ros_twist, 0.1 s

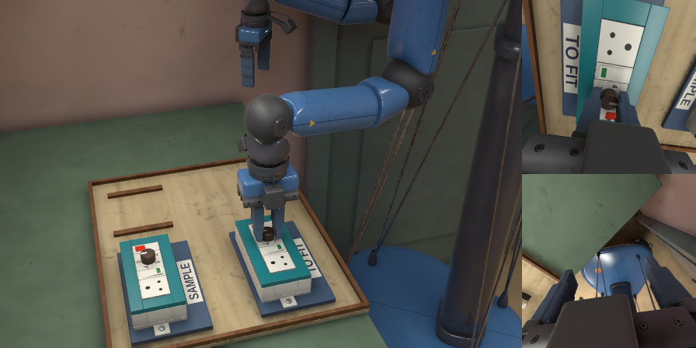R 461 -5 149, 0 0 -100, 0 -100 0, 94. L 261 483 84, 0 0 -100, 82 58 0, 24. Base. Camera -26 1311 775, 28 -79 -55, -94 -34 0

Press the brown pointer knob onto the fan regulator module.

right_twist: {linear: {x: 0.000, y: 0.000, z: 0.000}, angular: {x: 0.00, y: 0.00, z: 0.00}}
right_gripper: {position: 0.094}
left_twist: {linear: {x: 0.000, y: 0.000, z: 0.000}, angular: {x: 0.00, y: 0.00, z: 0.00}}
left_gripper: {position: 0.039}
cmd_vel: {linear: {x: 0.000, y: 0.000}, angular: {z: 0.00}}
